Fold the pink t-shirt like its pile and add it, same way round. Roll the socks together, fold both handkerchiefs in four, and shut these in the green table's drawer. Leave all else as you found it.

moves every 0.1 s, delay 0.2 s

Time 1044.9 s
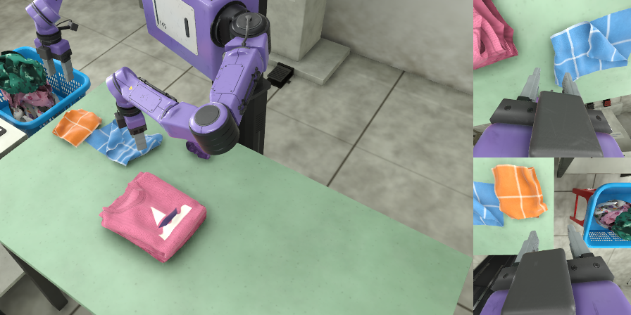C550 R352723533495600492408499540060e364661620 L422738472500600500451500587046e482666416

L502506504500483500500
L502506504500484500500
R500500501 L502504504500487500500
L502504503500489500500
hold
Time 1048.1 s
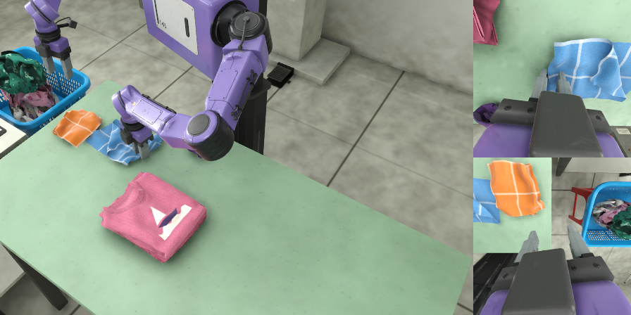C550 R352723534495600493408498539060e364661621 L421755475500600500427500568022e479675420

L498502503500500500496
L497502503
L497502502500500500496
L497502502
L498502502500500500497
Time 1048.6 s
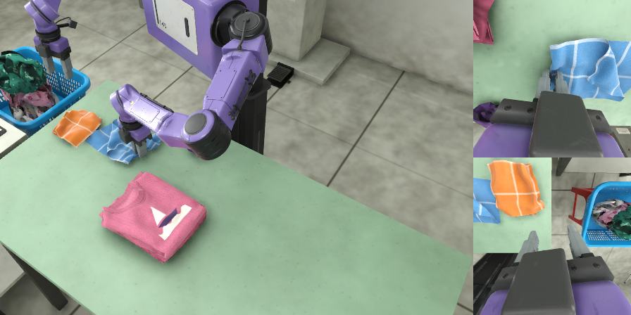C550 R352723534495600493408498539060e364661621 L419755476500600500427500569009e477675420

L498502502
L499502502500500500504
L499502501
hold
L500502500500500500495
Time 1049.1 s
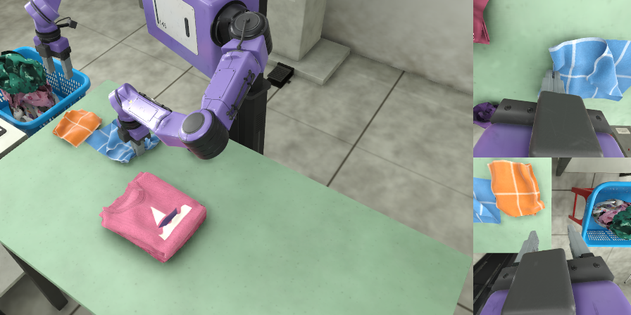C550 R352723534495600493408498539060e364661621 L419755477500600500427500569004e476675421

hold
hold
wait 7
L499498501500499500500
L498493501500498500500
L497488502500498500500
